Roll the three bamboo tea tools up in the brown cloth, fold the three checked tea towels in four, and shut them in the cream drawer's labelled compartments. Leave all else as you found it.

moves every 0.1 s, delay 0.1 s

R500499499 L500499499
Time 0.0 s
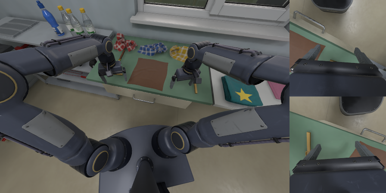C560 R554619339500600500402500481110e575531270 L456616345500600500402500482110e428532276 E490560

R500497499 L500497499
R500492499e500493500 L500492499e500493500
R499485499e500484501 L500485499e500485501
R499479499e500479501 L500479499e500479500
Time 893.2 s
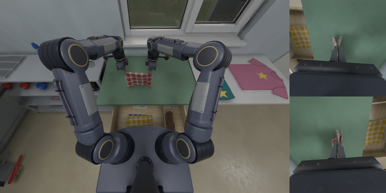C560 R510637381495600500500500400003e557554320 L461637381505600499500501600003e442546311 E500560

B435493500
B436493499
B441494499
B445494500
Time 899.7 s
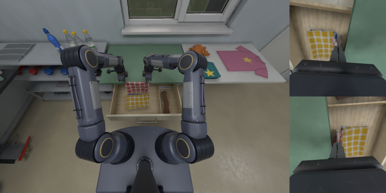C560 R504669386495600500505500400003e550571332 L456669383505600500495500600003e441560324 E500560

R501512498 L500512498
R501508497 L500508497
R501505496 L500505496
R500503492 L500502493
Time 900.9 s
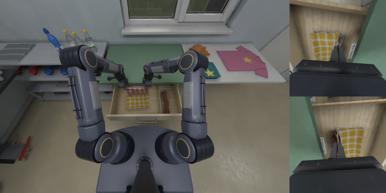C560 R504678375495600500505500400003e550569331 L456677373505600500494500600003e440559323 E500560

R500506487 L501506487501500500500
R500507487501500500500 L501507488
R500508487 L500507488501500500500
R501510487502500500500 L500509486501500500500
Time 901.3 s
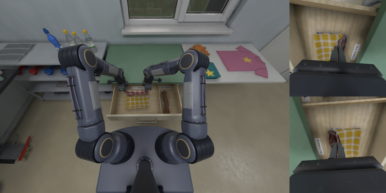C560 R504680370495600501505501400003e549568331 L456680368505600502494499600003e441558323 E500560

R501510487 L500510486502500500500
R500511486 L500511486
R500512486501500500500 L500512487501500500500
R500512486502500500500 L500512487501500500500
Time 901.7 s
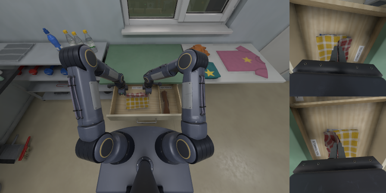C560 R504685365495600503505503400003e547567330 L456685362506600504495497600003e441558323 E500560

R500511486 L500512486502500501500
R501512486502499500500 L501512486
R501512486 L501512486501500500500
R500512486501500500500 L500512485502499500500
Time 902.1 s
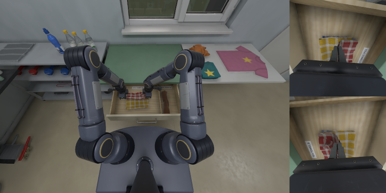C560 R504691359495600505505506400003e543567330 L456691357505600506495495600003e443560324 E500560

R500512486501500500500 L500512486
R501512486502500500500 L500512487501500500500
R501512487 L500511486501500500500
R500511488501500500500 L500510487502500500500
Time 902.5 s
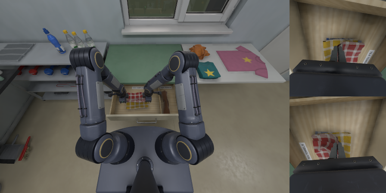C560 R505696353494600507505508400003e537568330 L456696351505600508494493600003e446562326 E500560

R500510488501500500500 L501510488
R500509488502500500500 L500509488501500500500
R500508489502500500500 L500508490501500500500
R500507492 L500507492501500500500
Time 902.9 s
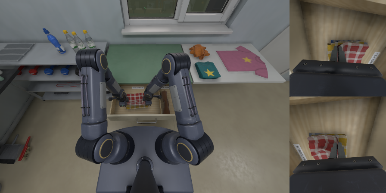C560 R504701349494599509505509401003e530569328 L456701346505599510495491599003e448565328 E500560

R501506494 L500507493
R501505495 L500506495
R501505496 L500505496
R500503497
